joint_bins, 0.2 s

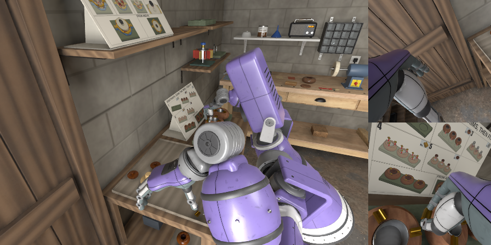R joints 124 109 -83 127 62 -82 64, 369 -499 971, 0 1 -100, 69 -72 0, 7, tips 15 31 124, 15 63 125, 7 45 63, -10 42 56. L joints 142 79 -51 114 97 -112 35, 369 350 1202, 0 0 -100, -100 0 0, 96, tips 15 12 123, 21 -106 124, 4 -106 125, -13 -107 122. Torso joints 359. Base. Camera 258 654 1592, 20 -85 -49, -98 -22 -2

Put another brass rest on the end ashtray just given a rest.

124 131 130 109 123 124 132 0 128 128 128 128 128 128 128 128 128 128 128 128 128 128 128 128 128 128 128 255 128 128 128 128 128 128 128 128 128 128 128 128 128 128 128 128
